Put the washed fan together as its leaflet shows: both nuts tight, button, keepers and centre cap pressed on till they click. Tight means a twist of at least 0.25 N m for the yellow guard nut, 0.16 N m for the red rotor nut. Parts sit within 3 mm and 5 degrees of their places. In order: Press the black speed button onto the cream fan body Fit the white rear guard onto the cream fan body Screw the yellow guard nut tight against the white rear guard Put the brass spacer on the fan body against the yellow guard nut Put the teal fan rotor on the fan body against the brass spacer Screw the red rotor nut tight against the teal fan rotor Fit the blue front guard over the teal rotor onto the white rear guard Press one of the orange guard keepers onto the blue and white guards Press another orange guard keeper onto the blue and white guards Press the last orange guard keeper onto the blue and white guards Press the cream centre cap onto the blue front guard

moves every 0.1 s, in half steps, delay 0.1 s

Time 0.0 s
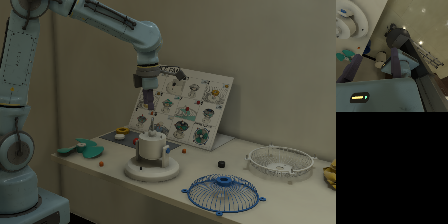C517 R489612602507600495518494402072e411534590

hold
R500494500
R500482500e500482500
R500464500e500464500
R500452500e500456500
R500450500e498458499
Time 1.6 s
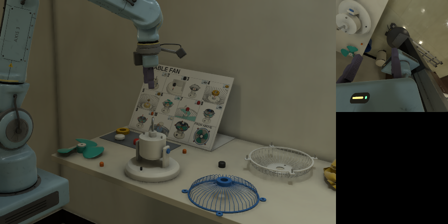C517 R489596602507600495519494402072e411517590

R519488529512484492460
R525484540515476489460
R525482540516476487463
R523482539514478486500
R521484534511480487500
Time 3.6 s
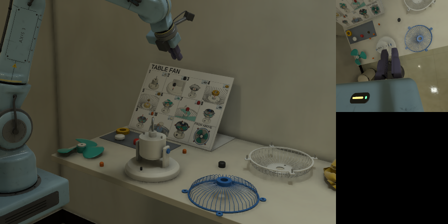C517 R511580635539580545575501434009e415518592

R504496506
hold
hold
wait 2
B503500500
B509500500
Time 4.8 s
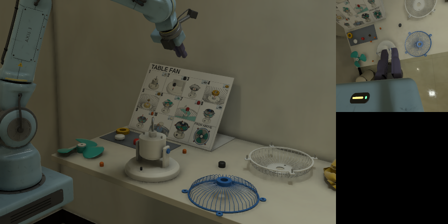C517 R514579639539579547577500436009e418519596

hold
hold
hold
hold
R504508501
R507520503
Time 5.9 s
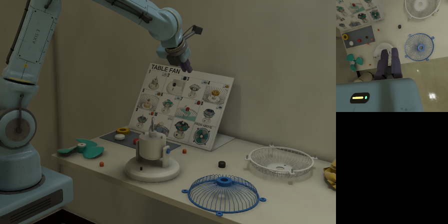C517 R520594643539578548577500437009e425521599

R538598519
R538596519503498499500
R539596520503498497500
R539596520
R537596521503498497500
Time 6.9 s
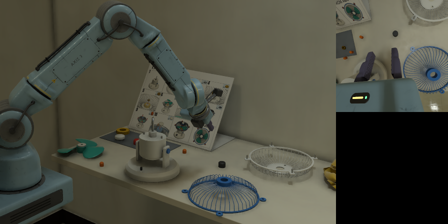C517 R540647654541575553579500439040e465548607

R538590519503498499500
R533582520503498497500
R530572516
R523558511
R520544510503498499500
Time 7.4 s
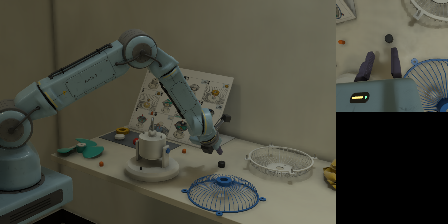C517 R549669659541573555580500440040e479569609

R512530507
R507518505
R503506503
hold
hold
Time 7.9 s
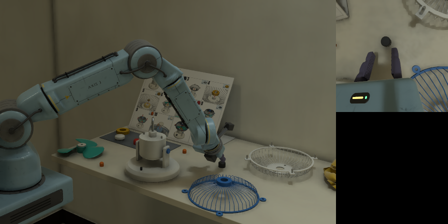C517 R552675660541572556581500441040e483576611

R500500500
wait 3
R503504503
R505510509
R511520515
R515528521500502500500
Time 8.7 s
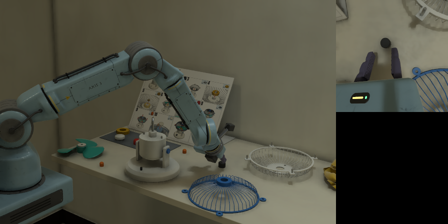C517 R553677661541572556581500441040e483577611

R515530523
R512524520
R510514513
R506510507500500500491
R500504504
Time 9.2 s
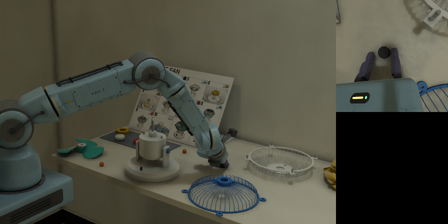C517 R556683666541572556580500440040e485585615

R496502505
hold
hold
hold
R500500500500500500469
hold
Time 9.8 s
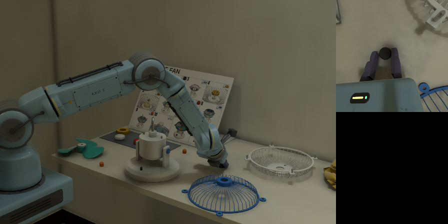C517 R556683667541572556580500440031e485586615

hold
hold
hold
hold
hold
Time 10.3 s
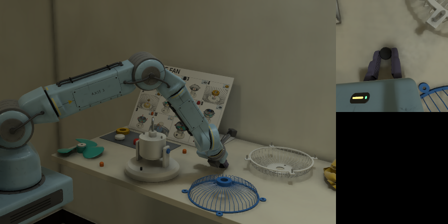C517 R556683667541572556580500440024e485586615

hold
R497490497
R495482491
R490476483
R483476474500498500500
R469472458500496500500
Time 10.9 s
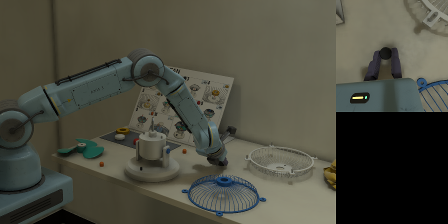C517 R554680665541572556580500440024e484582614

R456470442500494500500
R448470430500494500500
R441470421500496500500
R432472423500496500500
R420476430
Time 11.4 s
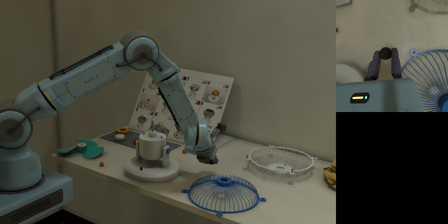C517 R542672649539572557583500444024e480567605

R410482440499496502500e471448471
R403488451499496502500e472454478
R397494466500494500500e473462491
R392498479500492500500e475470503
R389502492500490500500e478476511
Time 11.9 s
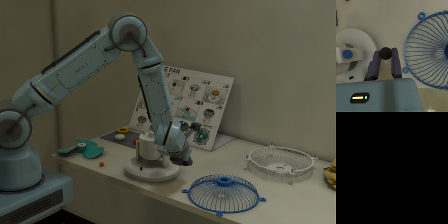C517 R518667634537572559585500447024e472554599

R390502501500490500500e483482517
R402504508500488500500e486490518
R415508513499486502500e493498519
R430510513499488502500e498504516
R446508511500490500500
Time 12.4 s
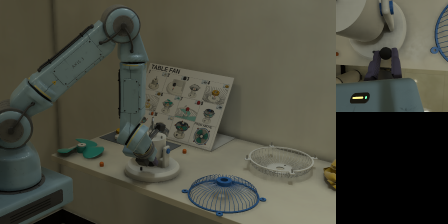C517 R491668634531572562590500455024e468550603

R465506507500494500500
R479504504500496500500
R490502503
hold
hold
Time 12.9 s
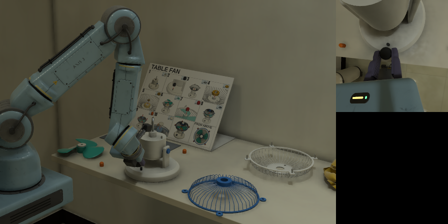C517 R482669636528572564592500460024e468551606

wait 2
R503500508
R509502516499500502500
R510504523
R512504524
R509510516
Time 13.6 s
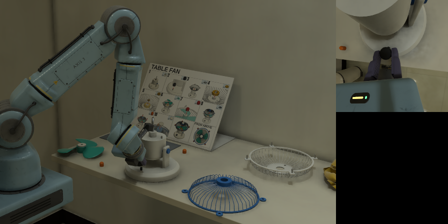C517 R483670639527573563592500460024e468551608

R504514506
R502516501
R500518500
R500518500
R500516500
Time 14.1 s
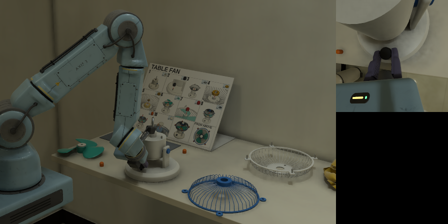C517 R484673641527573563592500461024e470555611

R498514499
R498512499
hold
hold
R500508500
R500504500
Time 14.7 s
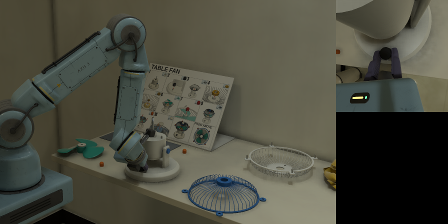C517 R484675641527572564592500460024e471558611

R500502500
R500500500
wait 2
R503500499499500502514
R503502499499500502512
R503502499
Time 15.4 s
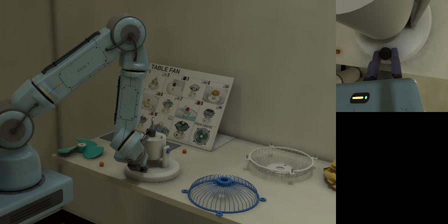C517 R485675641527572564592501461029e471557611

hold
hold
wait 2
R500490496
R499480491
R503472488499498497500
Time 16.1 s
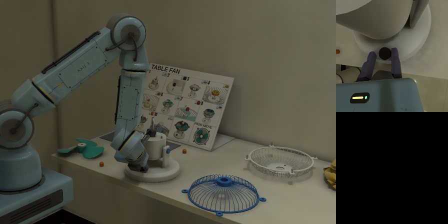C517 R485675641526573563592501461036e471557611

R509468488495496496500e478466480
R530464490486490492500e469458481
R551460490479482487500
R573456490469468481500
R581456491460456476489
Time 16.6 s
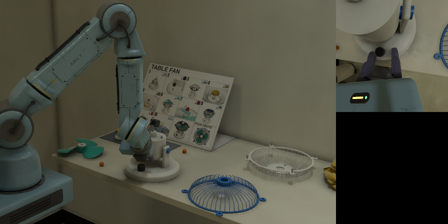C517 R491666638526577559595492468036e464547606

R575466495459454473500e483478484
R561480498464456477500
R549490500469456481500e497502514
R547496501469452481500e490510552
R543500504467446480500e489516571
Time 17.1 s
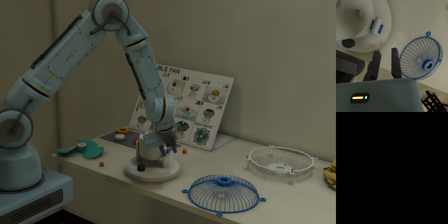C517 R509658636523588541594468515025e460542604

R545502505467440480500e495522562
R550506505466430482500
R556508505462420481500
R561512505462414481500
R561514505466410482500
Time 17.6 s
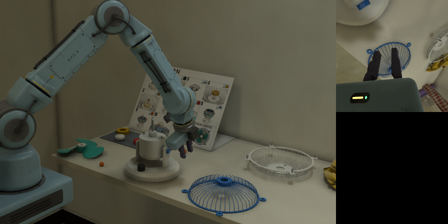C517 R522659638520595525558469575025e460549619

R565514504469406481500
R564514506472406483500
R566514507472404483500
R569514506473404481500
R569512506474406479500
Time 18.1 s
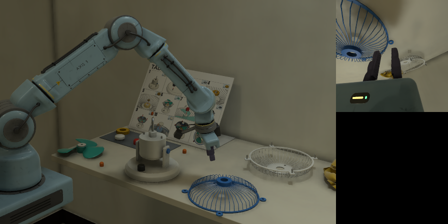C517 R540663639519597513472493596025e470561620

R569512506474408479500
R566512507472410478500
R564514508469412475500
R564514506465412473500
R562514505462416476500
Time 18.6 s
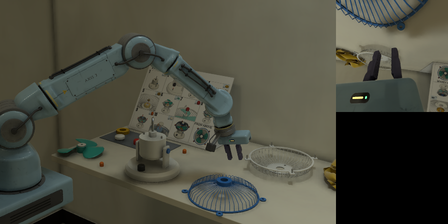C517 R559666641530595507411525538025e479573617

R562512505460418476500
R558514506458424477500
R552512506459434479500
R545512505462444483500
R535508503467456485500
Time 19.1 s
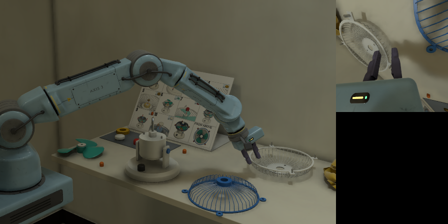C517 R575669642546589499419541458025e484586618

R525506501475468488500
R516504502483480493500
R511504500491488496500
hold
R500500500498500499500
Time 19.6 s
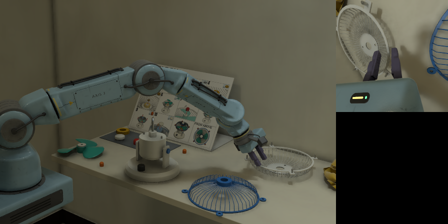C517 R581671643554584494438535430025e485592620

hold
hold
hold
R504506500
R509512499
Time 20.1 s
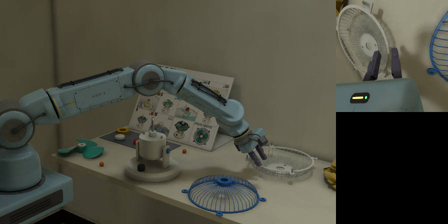C517 R582671643555584494439535429025e485593621

R517524500
R522528500501500498500
R522532498
R520526497
R513520499
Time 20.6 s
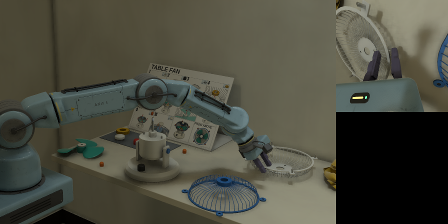C517 R586678642555583494439535429025e487603620

R508512501500500500487
R505504504
R505498504
R503498503
hold
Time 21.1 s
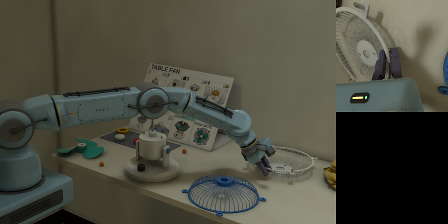C517 R588680643555583494439535429012e488610619

hold
R502500501500500500487
hold
R500500500
hold
hold
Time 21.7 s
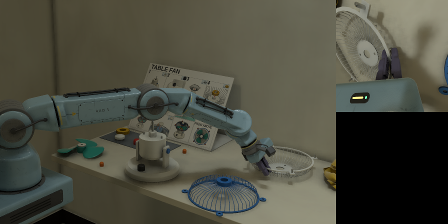C517 R589680643555583494438535429006e489611619

hold
hold
hold
R500490500
R500478500
R498468499501504498500
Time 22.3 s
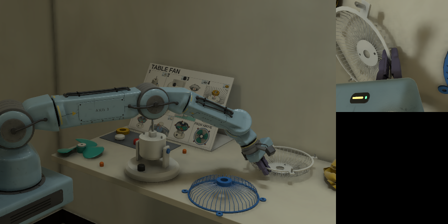C517 R588679643555584494438535429006e488610619

R492468499501510498500
R484470498501524498500
R474472494500538500500
R464472492500552500500
R457470489500560500500
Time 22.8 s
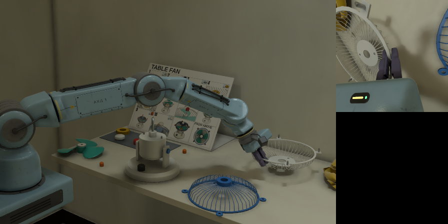C517 R584671642553583482425536445006e486602624

R455470489500562500500
R459474490500556500500
R466480493500546500500
R472484495499536502500
R480490496499524502500
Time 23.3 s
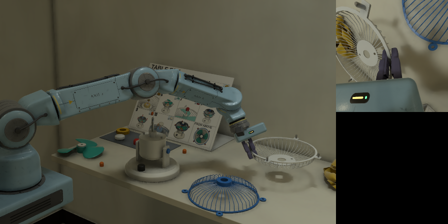C517 R574664640538583459407536488006e481600632

R488492497500514500500
R494496500
hold
hold
hold
R496496499499508497500
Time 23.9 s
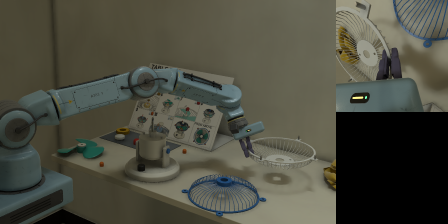C517 R571662639533583456407535496006e481600633

R488492497499516497500
R475486497500528500500
R462480493500540500500
R450474491500554500500
R442468490500564500500
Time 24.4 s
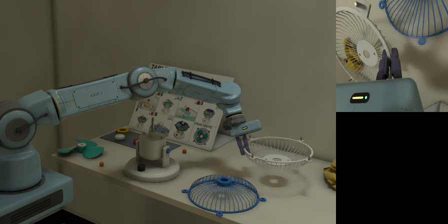C517 R566660638524583450408536516006e480600634

R437466490499568502500
R436466492499568502500
R438466495499570502500
R439468495499570502500
R443470497500570500500
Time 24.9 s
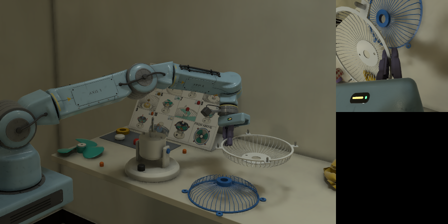C517 R550651636490583446435536567006e479599634

R449468499500570500500
R454468501499570502500
R458468503499572502500
R462470504499570502500
R464470505499570502500
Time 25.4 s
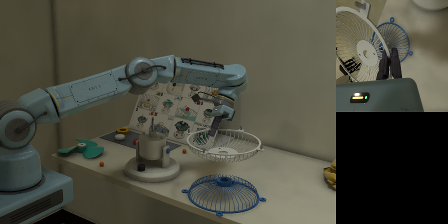C517 R537643636459584463489536593006e480593631

R467470506499570502500e487460501
R469470507500570500500
R470472510500570500500
R473472509499570502500
R475474509499568502500
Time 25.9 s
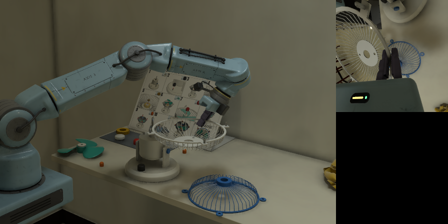C517 R528635639446584497549535580006e475581632

R475474509499568502500e463472533
R475474509500568500500e460480540
R477478508500568500500e459488544
R477480508499568502500e459492544
R479484509499568502500e458490541
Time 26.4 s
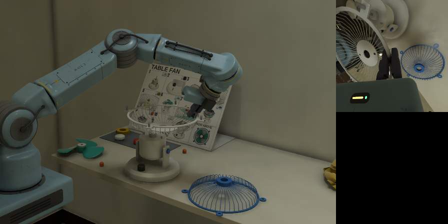C517 R521628641455584531588534534006e465574641

R481488510499568502500e454498544
R482488508499568502500e456516551
R484492507499560502500e459524548
R487494506499554502500e460518542
R488496502500544500500e468514532
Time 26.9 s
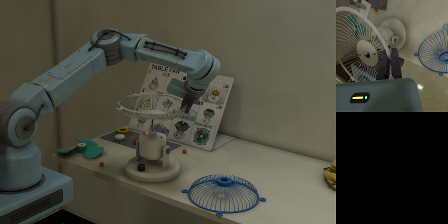C517 R516625644482584552590535475006e453576654

R493498501500534500500
R495500502499522502500
R497500501499512502500
R498498499500506500500
hold
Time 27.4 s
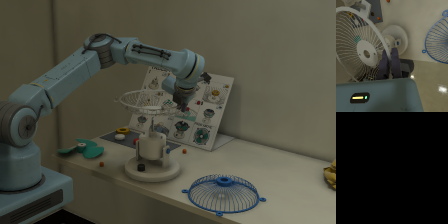C517 R514624644497584555579535450006e447581661

hold
hold
hold
R500508500
R500518500500502500500
R499528502
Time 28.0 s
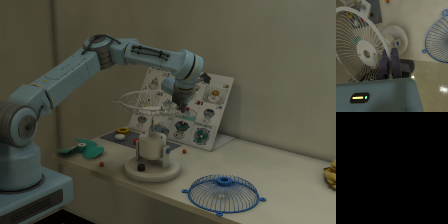C517 R514625644498584555579535450006e447581661

R497536501
R500542500
R501542498
R501540498
R500536500
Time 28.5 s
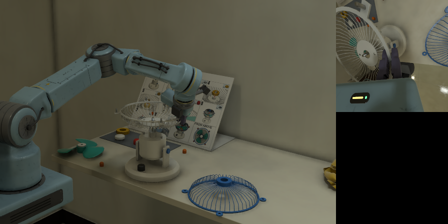C517 R514636644499584554579534449006e448589663

R498526499
R498514499
R500506500
hold
hold
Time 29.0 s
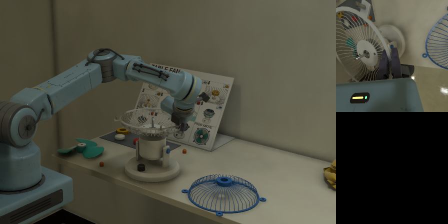C517 R514641644499584554579534449006e449593664

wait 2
R497498501500500500500
R497500501e495512507
R497506501e497520507
R500514500500500500500e498516506
R500516500e499510504
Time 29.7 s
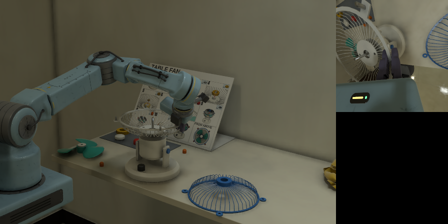C517 R514642644499584554579534449006e449596665

R500516500e499510504
R500518500e501514503
R499520502e501516503
R499518504e495516507
R498518506e492518510
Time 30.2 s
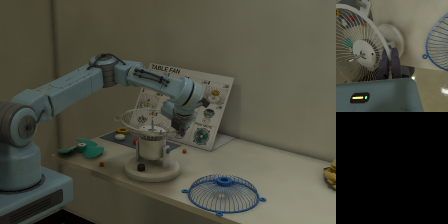C517 R514645644498584555579535449006e450598665

hold
hold
hold
hold
R501500503500496500500
R500500504500494500500
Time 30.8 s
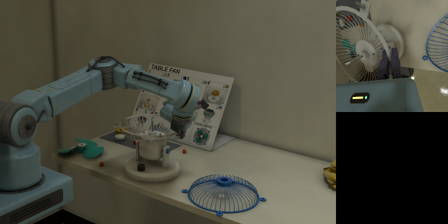C517 R514647644500584554579533449006e449600666

R500500504
R500500504499498502500
R498500499499502502500
R496502494500506500500
R495502491500510500500
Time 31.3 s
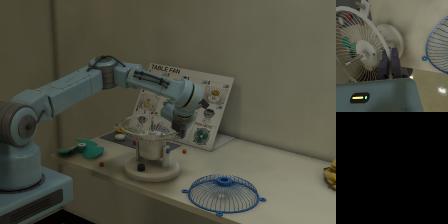C517 R514647645498584554580533450006e449600666

R495500491500508500500
R497500497
R500500500
R501502503499496502500
R502500505500494500500
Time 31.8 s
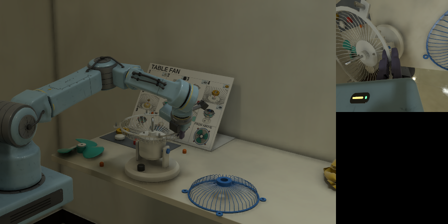C517 R514647644501584554577533446006e449601666

R502500505500496500500
R501500503
hold
hold
hold
R501500498500500500517
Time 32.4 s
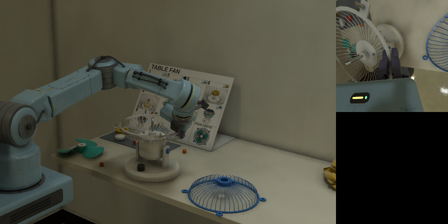C517 R514647644499584554579533448006e449600666

R503500497
hold
hold
hold
hold
